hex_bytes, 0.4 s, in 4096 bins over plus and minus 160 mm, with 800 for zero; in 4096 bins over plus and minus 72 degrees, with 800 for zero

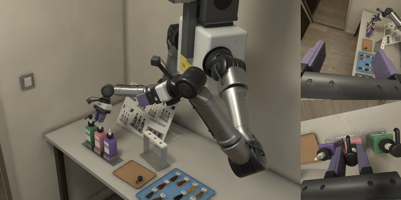R -284 1076 1810, -31 90 -31, -71 0 71, 25. L 11 534 1059, -65 51 57, 64 -3 76, 94. Base. Camera 1313, 0 46 89, 100 -1 0

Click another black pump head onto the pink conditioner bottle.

7C181286C7F6800815D6C800800800800800800000800800800
